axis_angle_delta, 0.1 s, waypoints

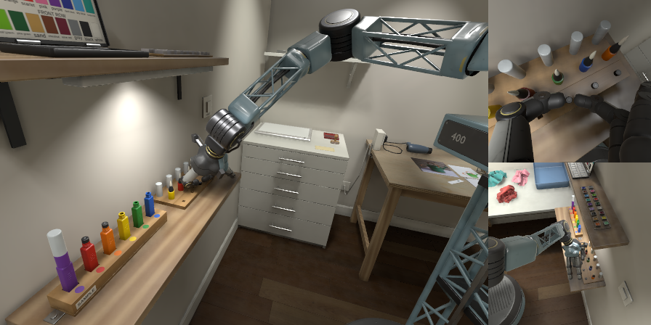R 768 -314 20, 33 -44 -84, -74 -67 7, 14, tips 0 -20 158, 30 123 159, 0 17 160, -30 124 157. Base. Camera 646 447 443, -3 -91 -41, -100 0 7

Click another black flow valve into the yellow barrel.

position: 0.0 0.0 0.0; gripper: 0.3; thumb: 0.0 0.5 0.0; index: 0.0 0.2 -0.2; middle: 0.0 -0.5 0.0; ring: 0.0 -0.1 0.1
base: 0.0 0.0 0.0
